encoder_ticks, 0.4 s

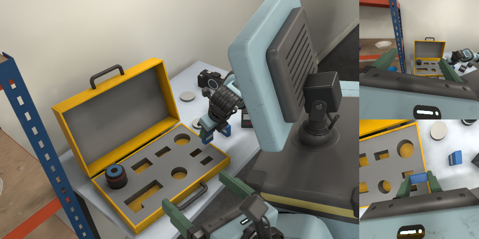R joints 93 44 -73 131 -115 107 99, 417 -196 118, 39 -14 -91, -33 -94 0, 41. L joints 74 81 44 143 115 -90 -140, 178 299 488, 91 -40 -9, -41 -90 -17, 110. Torso joints 489. Base. Camera -10 612 961, 42 -63 -65, -87 -49 -8
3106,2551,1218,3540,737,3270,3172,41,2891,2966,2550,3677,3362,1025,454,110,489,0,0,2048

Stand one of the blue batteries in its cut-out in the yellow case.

3209,2466,1081,3545,773,3226,3313,1,2890,2967,2549,3678,3362,1025,455,110,489,0,0,2048
